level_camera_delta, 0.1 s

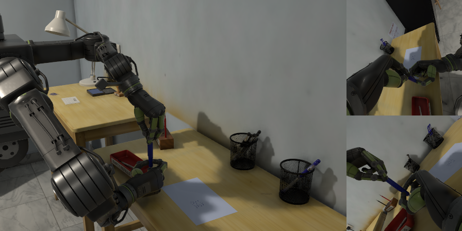R -73 484 983, 2 -10 99, 100 -6 -3, 1, tips 18 35 106, 19 56 108, 7 45 63, -10 42 56, -22 41 51. L -75 409 973, 1 100 -1, -87 2 49, 0, tips 15 -47 123, 24 -51 126, 5 -48 123, -9 -40 61, -21 -39 55. Base. Camera 564, -1 33 94, 100 2 0

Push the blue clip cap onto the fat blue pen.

R499500501500500500499t502520487i504480484m500499500r499500501l500500500 L499516502501500501501t506466478i493520490m499513492r500500498l500500498 B500500500
